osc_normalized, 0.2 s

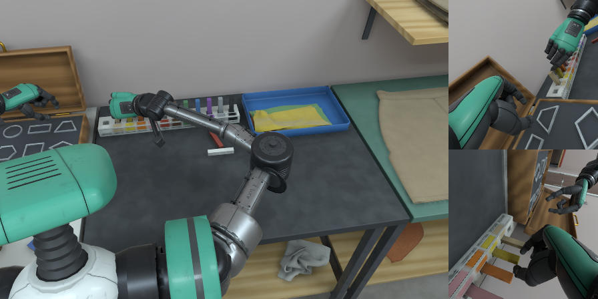R 719 -63 893, 86 3 -51, -4 100 -2, 13, tips 15 27 124, 15 66 126, 7 44 70, -10 40 63, -22 39 58. L 695 143 926, 31 -36 -88, -58 67 -47, 12, tips 15 -28 125, 16 -67 126, 6 -43 74, -10 -40 66, -22 -39 59. Base. Camera -183 -200 1593, 69 -13 -72, -18 -98 1

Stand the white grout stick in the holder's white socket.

[0.000, 0.000, 0.000, 0.000, 0.000, 0.000, 0.76, 0.001, 0.007, 0.000, 0.000, -0.006, -0.001, 0.000, -0.002, 0.019, 0.000, 0.001, 0.010, 0.000, 0.000, 0.000, 0.000, 0.000, 0.000, 0.000, 0.000, 0.000, 0.75, 0.000, 0.000, 0.000, 0.000, 0.000, 0.000, 0.000, 0.000, 0.000, 0.000, 0.000, 0.000, 0.000, 0.000, 0.000, 0.000, 0.000, 0.000]
